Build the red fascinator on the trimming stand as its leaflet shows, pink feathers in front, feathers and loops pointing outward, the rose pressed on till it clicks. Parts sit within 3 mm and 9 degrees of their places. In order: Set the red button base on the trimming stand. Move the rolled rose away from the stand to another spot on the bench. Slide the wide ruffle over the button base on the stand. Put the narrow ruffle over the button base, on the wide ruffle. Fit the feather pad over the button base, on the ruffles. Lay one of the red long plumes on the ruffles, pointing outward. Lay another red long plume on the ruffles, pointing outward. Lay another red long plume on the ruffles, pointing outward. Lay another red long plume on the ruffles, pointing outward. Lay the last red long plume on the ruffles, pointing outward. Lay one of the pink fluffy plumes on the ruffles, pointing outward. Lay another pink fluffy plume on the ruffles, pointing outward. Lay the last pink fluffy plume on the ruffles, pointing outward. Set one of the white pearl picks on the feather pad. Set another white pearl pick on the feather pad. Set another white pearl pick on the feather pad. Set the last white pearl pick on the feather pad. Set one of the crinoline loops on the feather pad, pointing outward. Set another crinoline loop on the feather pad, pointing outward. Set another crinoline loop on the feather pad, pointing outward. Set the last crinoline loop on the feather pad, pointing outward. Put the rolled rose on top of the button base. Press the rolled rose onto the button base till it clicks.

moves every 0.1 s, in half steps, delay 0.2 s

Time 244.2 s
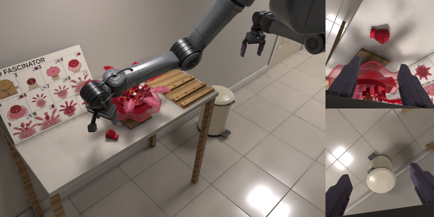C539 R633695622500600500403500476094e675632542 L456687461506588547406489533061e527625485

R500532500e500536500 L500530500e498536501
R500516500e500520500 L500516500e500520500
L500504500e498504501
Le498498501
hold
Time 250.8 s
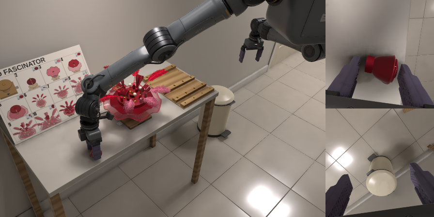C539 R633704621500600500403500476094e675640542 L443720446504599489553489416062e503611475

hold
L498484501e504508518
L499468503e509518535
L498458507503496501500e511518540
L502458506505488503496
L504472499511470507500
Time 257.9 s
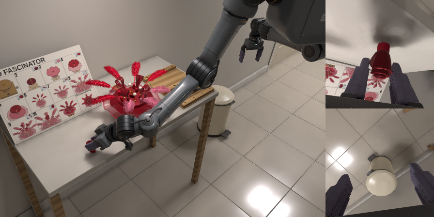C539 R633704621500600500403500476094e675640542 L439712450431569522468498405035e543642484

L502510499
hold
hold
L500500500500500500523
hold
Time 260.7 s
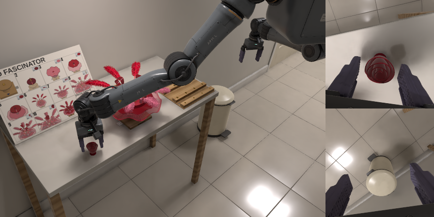C539 R633704621500600500403500476094e675640542 L441715449500600500407500464062e520625461

hold
hold
hold
hold
L498500501498500501493
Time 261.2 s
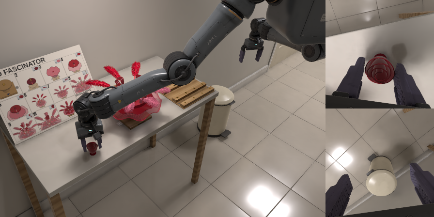C539 R633704621500600500403500476094e675640542 L441715449500600501407501463043e520625461

hold
hold
L502500499500500500490
hold
L500500500500500500503
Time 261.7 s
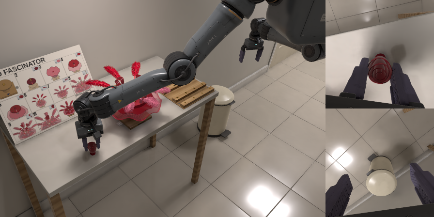C539 R633704621500600500403500476094e675640542 L441715449500600500407500464035e520625461

hold
L500500500
hold
hold
hold
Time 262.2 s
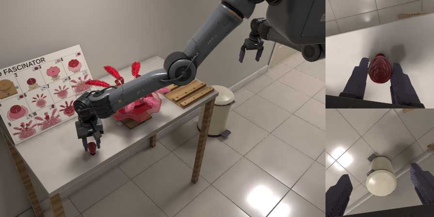C539 R633704621500600500403500476094e675640542 L441715449500600500407500464037e520625461

L500486500500500500490
L500474500500500500490
L500480500500500500490
hold
hold
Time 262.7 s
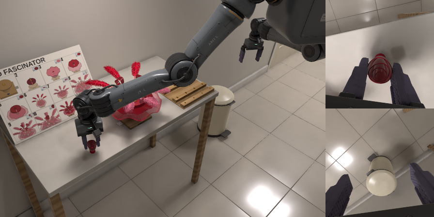C539 R633704621500600500403500476094e675640542 L441711449500600500407500463037e522626461

L500500500500500500496
hold
hold
L500482500501500502500
L498460501499500504500
L499434504497504509500
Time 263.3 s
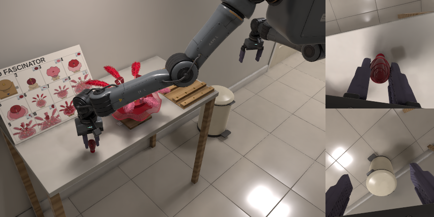C539 R633704621500600500403500476094e675640542 L441711449500600500407500464030e523627461

L501410510496508514500
L507396521496514514500
L515392531496522514500
L524396547494536513500
L533408561491546509500
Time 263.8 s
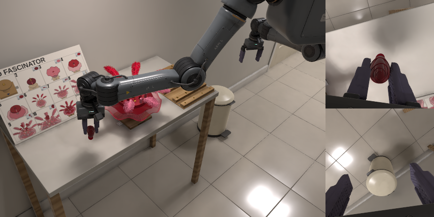C539 R633704621500600500403500476094e675640542 L442688452488599497405488472030e531635472

L542426575490556508500e519508627
L551440589491566503500e536506621
L558456599489572499500e546502607
L557468603489576499500e555502589
L558476605489578497500e564502572
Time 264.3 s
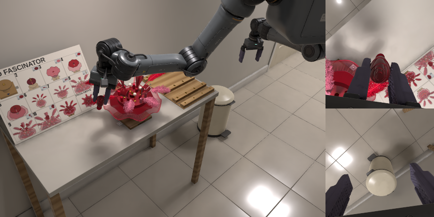C539 R633704621500600500403500476094e675640542 L451668469479598497403480516030e535637498

L560484604487578498500e569502555
L559500602487576494500e568506534
L558522592489570487500e560510516
L546546569492554482500e540508499
L532562544493534479500e520508483
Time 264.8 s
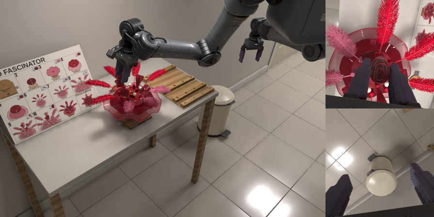C539 R633704622500600500403500476094e675640542 L467662497481598500439488578031e553638516

L518556522496516482500e506512473
L508542506497506486500e501512470
L503522501e498506482
Le500502494
L500500500
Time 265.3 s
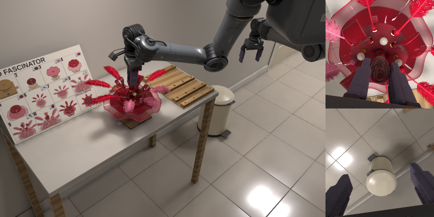C539 R633704621500600500403500476094e675640542 L475675508497600498463500593030e558641511

hold
L500502500
L500506500
L500510500499500498500
L500512500
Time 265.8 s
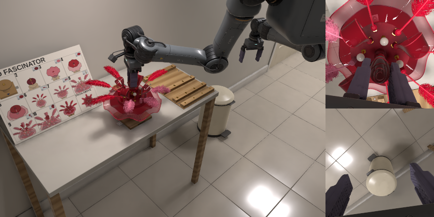C539 R633704621500600500403500476094e675640542 L475676508498600498463501593030e559642510

L498510501
L500506500502500499500
hold
L500502500
hold
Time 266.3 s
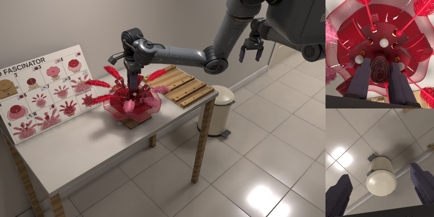C539 R633704621500600500403500476094e675640542 L475679508499600499464501593031e559642509

L500502500500500500507
hold
hold
hold
hold
L500502500
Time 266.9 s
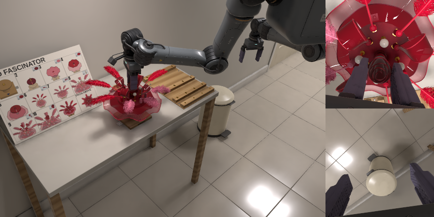C539 R633704621500600500403500476094e675640542 L475679508499600499463500593037e558642509

L500506500
L500508500500500500497
L500508500
L500506500500500500509
L500504500500500500490
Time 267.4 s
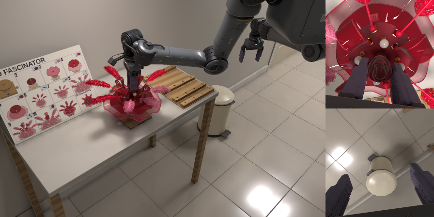C539 R633704621500600500403500476094e675640542 L475680508499600499464501593038e559642508

hold
hold
hold
hold
L502502499500500500505
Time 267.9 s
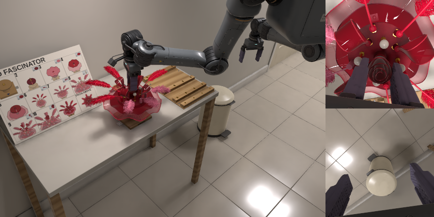C539 R633704621500600500403500476094e675640542 L475680508499600499464501593035e559642508

hold
hold
hold
hold
hold
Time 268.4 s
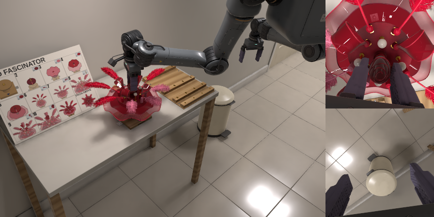C539 R633704621500600500403500476094e675640542 L475681508499600499464501593038e559642508

L498500501500500500512
hold
hold
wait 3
L500486500
L502474499
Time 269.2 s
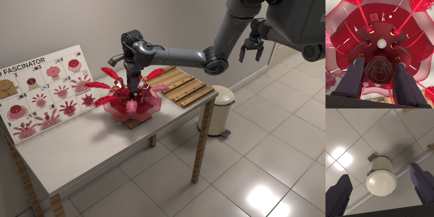C539 R633704621500600500403500476094e675640542 L475681508499600499464501593050e559642508

L501470502501500497500
L501474502e501498502
L500484500502500499500e504504488
L502496499e503504491
hold
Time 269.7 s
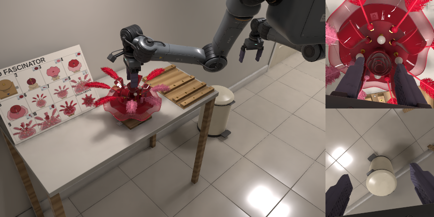C539 R633704622500600500403500476094e675640542 L475675509500600500464500593050e558641511

L499500503500498500462
L500500500
hold
hold
hold
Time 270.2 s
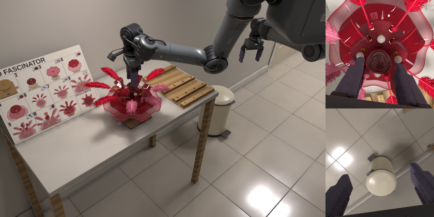C539 R633704621500600500403500476094e675640542 L475674509500600500463500593050e559642509

hold
hold
hold
L500502500
L502508499
L504516499
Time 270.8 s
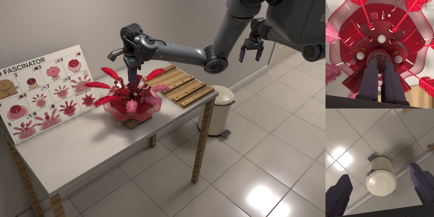C539 R633704621500600500403500476094e675640542 L475674508500600500463500593012e559642509

L506522498
L508524497
L512532498
L516538497
hold
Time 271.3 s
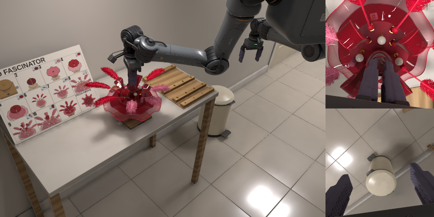C539 R632704622500600500403500476094e675640542 L475676508499600500463499593012e560642508

L516538497
hold
hold
L516544497
L516548497
L516550497
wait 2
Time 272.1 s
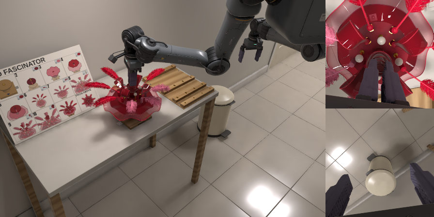C539 R632704622500600500403500476094e675640542 L475676508497600501463498593012e561643507

L514536497
L510520499
L506504500
L500486500499502496488
L491472497e485498488
L479466492499502498500e484506459
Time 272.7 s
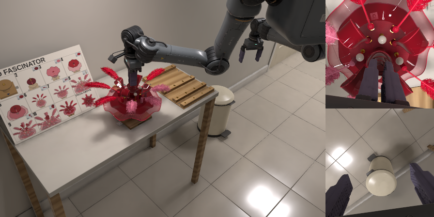C539 R633704621500600500403500476094e675641542 L476676508499600500463499593012e560643508

L465482484499506498500e470502461
L453496478500510500500
L446500478501510502500
L448504477501508502500
L465518482500506500500
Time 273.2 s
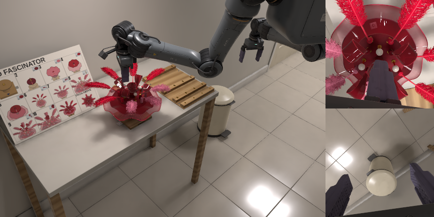C539 R633704622500600500403500476094e675640542 L467671505500600500469500595000e553642502

L480532492
L493536498
L500532500
L500520500
L500508500
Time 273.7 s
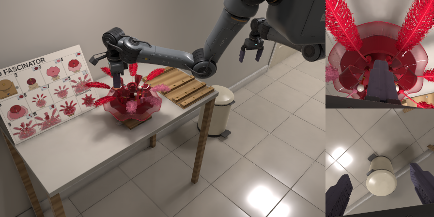C539 R633704621500600500403500476094e675640542 L460677502500600500472500596000e546641499

hold
hold
L500516500
L500530500
L502538499
L500540500
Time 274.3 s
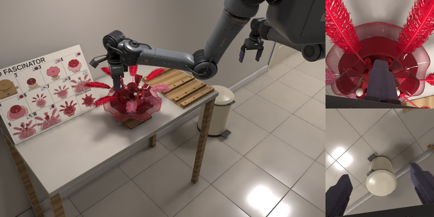C539 R633704622500600500403500476094e675640542 L460680502500600500472500596000e547642497

L500538500
L499532503
L498520507
L497506509500502500500
L498500507500506500500
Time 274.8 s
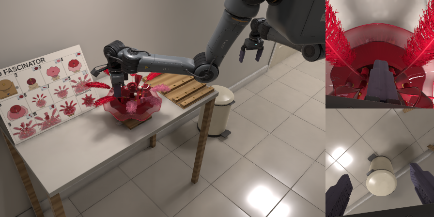C539 R633704621500600500403500476094e675640542 L460690502500600500472500596000e548642493

L498500507500510500500
L500500506500510500500
L499500504500508500500
L499500503
hold
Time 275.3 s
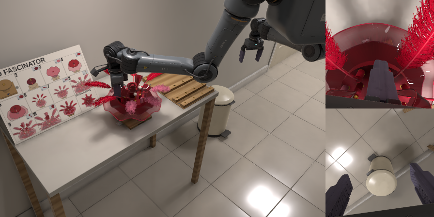C539 R633704621500600500403500476094e675640542 L460691504500600500478500598000e547642493

hold
L499500503500504500500
L499500503500506500500
L499500503500506500500
L499500503
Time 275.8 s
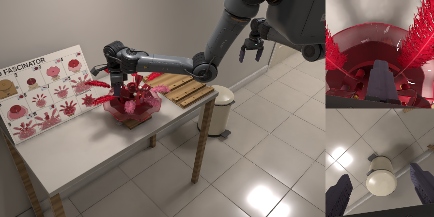C539 R633704621500600500403500476094e675640542 L459691504500600500481500598000e546642493

L499500503500502500500
hold
hold
L501500496501498502500
L501498491501496502500
